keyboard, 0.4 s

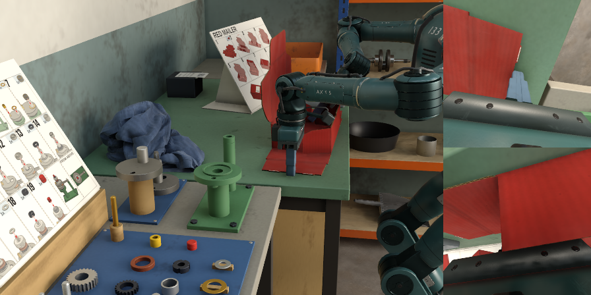R 267 497 1608, -57 81 17, -29 0 -96, 2. L 153 511 1221, 0 100 0, -27 0 -96, 0. Base. Camera 523, -1 34 94, 100 3 0

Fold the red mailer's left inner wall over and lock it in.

R> x2 L> d1 r24 w3 i11 l3
